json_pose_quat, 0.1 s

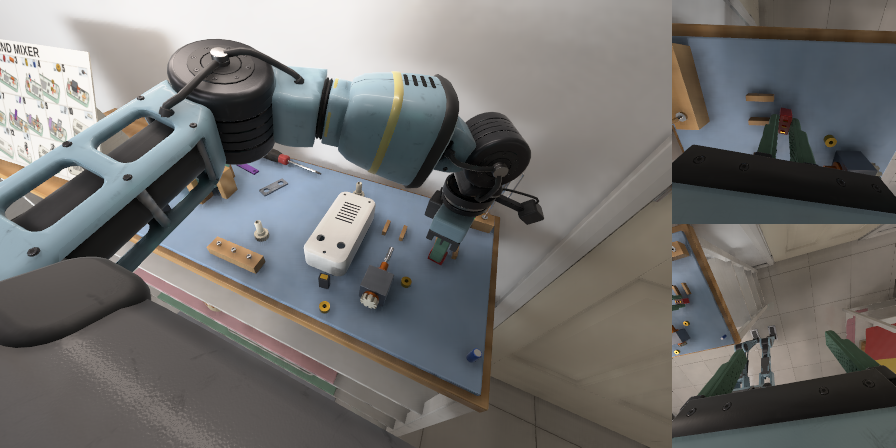R 417 -350 297, -1 0 -100, 0 -100 0, 110. L 523 -20 41, 0 -1 -100, -98 20 0, 15. Base. Head 25 48. Camera 186 33 427, 61 28 -74, 42 -91 0
{"right": {"position": [0.417, -0.350, 0.297], "rotation": [0.002, -1.000, 0.000, 0.003], "gripper": 0.110}, "left": {"position": [0.523, -0.020, 0.041], "rotation": [0.002, 0.633, -0.774, 0.002], "gripper": 0.015}, "base": [0.000, 0.000, 0.000], "head": [0.437, 0.838]}

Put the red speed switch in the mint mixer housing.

{"left": {"position": [0.523, -0.020, 0.045], "gripper": 0.010}, "head": [0.434, 0.838]}
